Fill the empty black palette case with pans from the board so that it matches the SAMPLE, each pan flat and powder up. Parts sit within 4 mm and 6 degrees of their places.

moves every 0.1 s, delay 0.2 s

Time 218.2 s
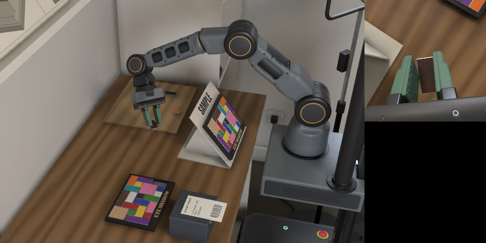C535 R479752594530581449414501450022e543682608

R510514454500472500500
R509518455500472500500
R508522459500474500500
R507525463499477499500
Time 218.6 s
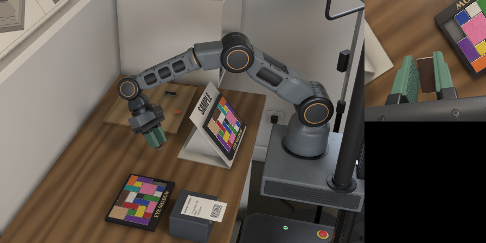C535 R484758575548581466442501419022e539688595

R506525473499484499500
R503524483500489500500
R501520491
R501515496500498501500
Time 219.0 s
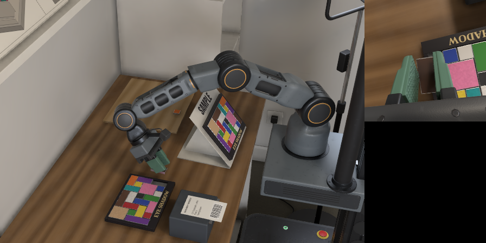C535 R487768561557580482469501405022e535697586

R501508499
hold
hold
hold
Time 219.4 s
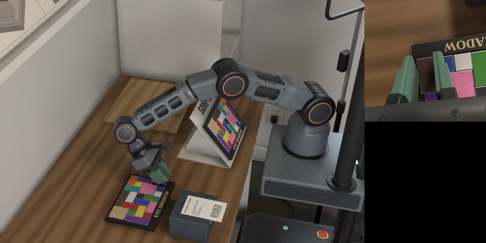C535 R487774559557581484472501404022e534699585

R499502501
R499504501
R499504500500500499500
R499502500
R499501500
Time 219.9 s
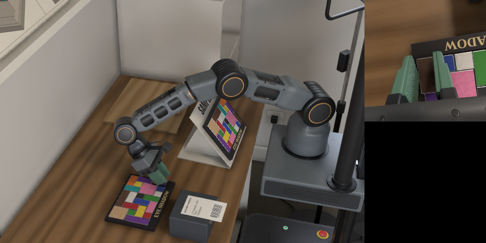C535 R487775559557580484472501404022e534700585

R498500500
R499501499
R500501499500500500510
R501501500500500500505
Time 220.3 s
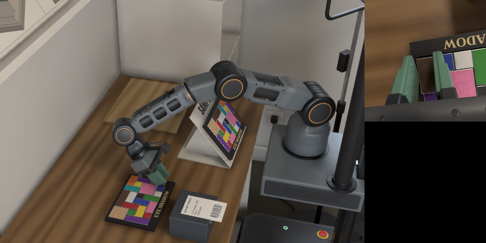C535 R486775559558580484472501404022e533701585

hold
hold
hold
hold
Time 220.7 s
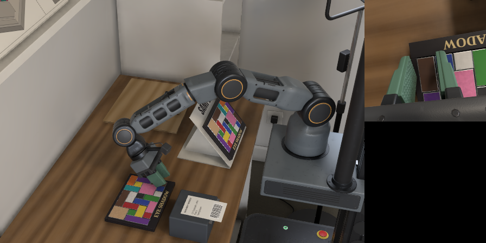C535 R486775559558580484472501404028e533701585

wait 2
R500492499500500501500
R500484498501500503540
R500481495502500507540
R499481490503500511540
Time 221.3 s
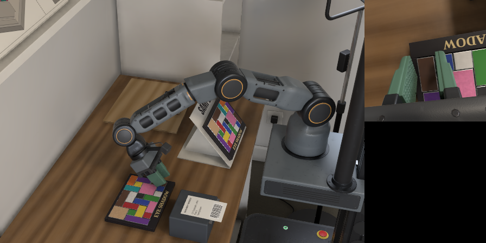C535 R486773559557581484472501404027e535699585

R498483486504499515540
R498485484505499517540
R498488482505500518540
R498489481505500519540
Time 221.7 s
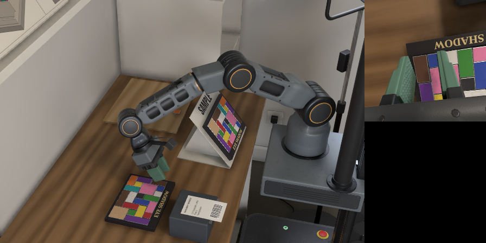C535 R486766554541590489473501404040e542688582

R498489481505500518540
R498489480505500516500
R499489480504500514500
R499489481503500512500
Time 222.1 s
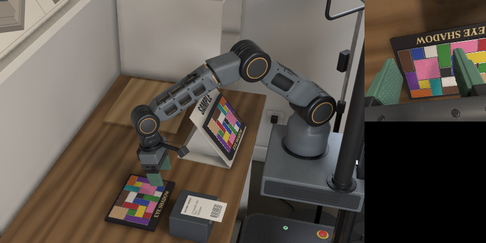C535 R485761546516599496473501404076e550679578

R500489485502500507500
R500491489501500503500
R500495494
hold
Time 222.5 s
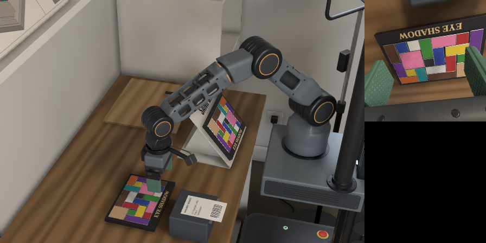C535 R484757539502600501473501404094e554677576

R500500500500500500500
R500500500
hold
hold
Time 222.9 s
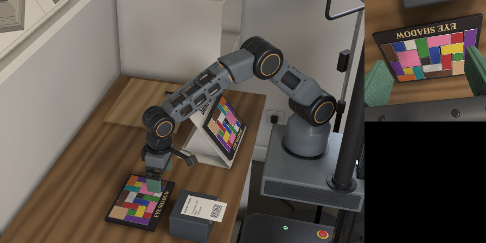C535 R484756538501600501473501404094e555677575

hold
hold
hold
hold
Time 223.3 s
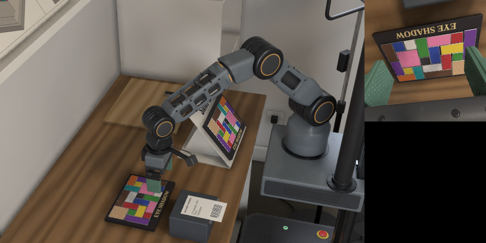C535 R484756538501600501473501404094e555677575

hold
hold
hold
hold
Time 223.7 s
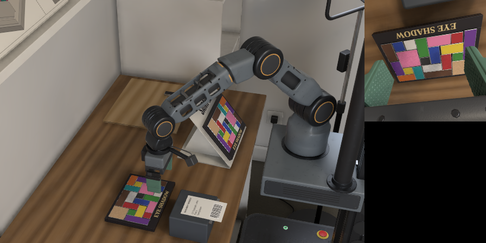C535 R484756538501600501473501404094e555677575

done
